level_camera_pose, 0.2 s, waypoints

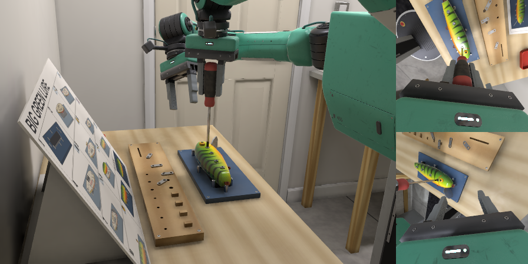R -31 276 993, 13 87 -48, -68 43 59, 70. L 35 210 864, 0 100 0, -96 0 28, 29. Base. Camera 387, 1 34 94, 100 -3 0
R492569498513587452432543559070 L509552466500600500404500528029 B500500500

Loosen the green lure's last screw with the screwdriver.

L509551466500600500417500556019
